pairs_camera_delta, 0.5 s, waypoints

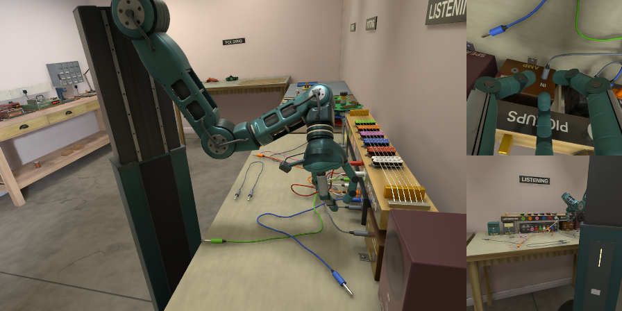R 248 108 652, 34 91 23, 54 -39 74, 28, tips 0 -22 153, 19 11 153, -20 11 153. Base. Camera 505, -10 -92 -38

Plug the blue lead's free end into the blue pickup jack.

position x=-16 y=+84 z=-49 rotation rx=+7.1 ry=+17.1 rz=+12.4 grip=-1 index index_x=+1 index_y=+0 index_z=+0 middle middle_x=+0 middle_y=+0 middle_z=+0 | base forward=+0 left=+0 turn_left=+0.0
